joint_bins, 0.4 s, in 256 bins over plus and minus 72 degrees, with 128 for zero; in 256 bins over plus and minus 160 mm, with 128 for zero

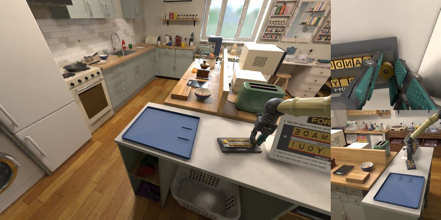R joints 150 58 7 110 -70 -57 49, 631 -524 935, 1 0 -100, -42 -91 -1, 23. Torso joints 643. Base. Camera 138 -2 1507, 81 0 -59, -1 -100 0

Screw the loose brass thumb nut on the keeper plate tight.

129 117 118 128 139 139 205 44 128 128 128 128
